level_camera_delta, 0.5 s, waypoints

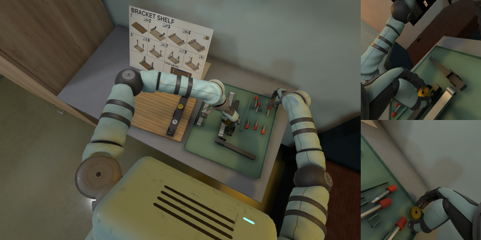R 415 803 416, 0 100 0, 27 0 96, 38, tips 13 14 105, 20 64 106, 5 65 105. L 167 744 286, 0 100 0, -91 0 42, 19, tips 13 -22 104, 20 -53 105, 6 -55 105. Base. Camera 833, -5 92 38, 100 5 0

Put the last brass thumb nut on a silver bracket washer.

R497495487500500500501t500500500i500500500m500500500 L500500500500500500485t502481494i499509497m500509496 B500500500
